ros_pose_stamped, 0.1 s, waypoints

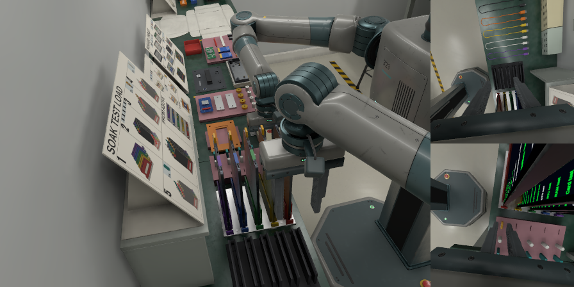R 455 -113 71, 1 16 -99, 100 -6 0, 22. L 542 325 355, 0 0 -100, 100 -6 0, 60. Camera 720 712 893, -8 -75 -65, -97 20 -11
right_pose: {position: {x: 0.4546, y: -0.1126, z: 0.0711}, orientation: {x: -0.726, y: -0.683, z: -0.057, w: 0.054}}
right_gripper: {position: 0.0218}
left_pose: {position: {x: 0.5425, y: 0.3248, z: 0.3547}, orientation: {x: 0.727, y: 0.687, z: -0.001, w: 0.000}}
left_gripper: {position: 0.0604}

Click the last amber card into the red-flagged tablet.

right_pose: {position: {x: 0.4545, y: -0.1130, z: 0.0701}, orientation: {x: -0.726, y: -0.683, z: -0.056, w: 0.055}}
left_pose: {position: {x: 0.5423, y: 0.3245, z: 0.3548}, orientation: {x: 0.725, y: 0.688, z: 0.000, w: -0.001}}
